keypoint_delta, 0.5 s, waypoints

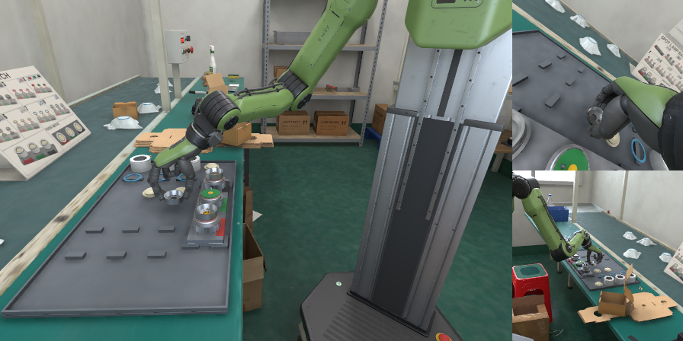R -186 346 604, -4 100 -1, -100 -4 -4, 38, tips 15 20 124, 23 73 125, 7 73 125, -10 41 59. Base. Camera 1150, 1 43 90, 100 -1 0

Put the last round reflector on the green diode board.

R500498501485499500515501501t501509499i500496499m500496499r500502497 B500500505
